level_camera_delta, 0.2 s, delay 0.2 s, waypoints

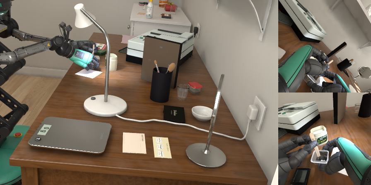R -189 510 1434, 23 70 67, 95 -2 -30, 32, tips 15 21 124, 24 67 125, 7 68 125, -10 43 56, -22 42 51. L -188 440 1453, 53 3 -85, -85 4 -53, 0, tips 16 -42 124, 25 -55 126, 6 -53 125, -11 -43 56, -22 -42 51. Base. Camera 529, 4 41 91, 100 -9 0

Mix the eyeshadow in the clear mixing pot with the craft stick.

R501500501500500500486t501521495i499490497m499490497r500499501l500500500 L500498498495500499500t500482493i498509497m499507497r501501500l500500500 B500500500
